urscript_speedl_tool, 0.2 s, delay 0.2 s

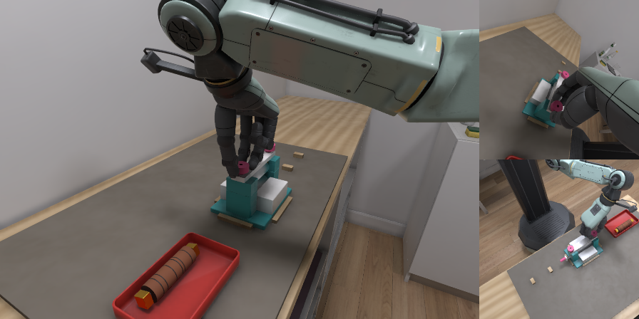R 8 206 445, 0 100 0, 54 0 84, 25, tips 19 33 148, 31 77 150, 7 77 149, -13 52 67. Camera 334, 1 41 91, 100 -2 0

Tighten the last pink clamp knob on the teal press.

speedl(in_tool([0.000, -0.001, -0.001, 0.00, 0.03, -1.45]), a=5)
rq_move(185)
set_thumb([0.000, -0.013, -0.001])
set_index([0.000, 0.011, 0.000])
set_middle([0.000, 0.016, 0.000])
set_ring([0.000, 0.000, 0.000])
